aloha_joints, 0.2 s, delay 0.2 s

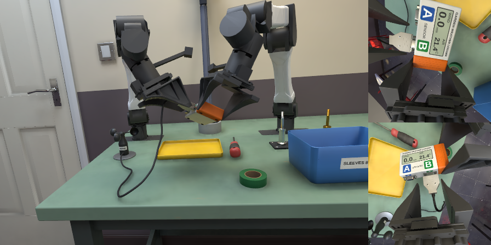R joints 19 10 89 64 65 81, 373 -73 179, 10 48 -87, 83 44 33, 52. L joints 32 22 75 58 73 52, 391 -3 162, 19 -46 -87, -23 84 -49, 66. Camera 945 -21 264, -97 -9 -22, -8 99 -7
[0.556, 0.389, 1.302, 1.017, 1.273, 0.905, 0.88, 0.337, 0.180, 1.558, 1.123, 1.139, 1.419, 0.69]

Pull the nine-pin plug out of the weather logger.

[0.558, 0.389, 1.303, 1.022, 1.270, 0.903, 0.81, 0.339, 0.177, 1.564, 1.104, 1.137, 1.426, 0.29]
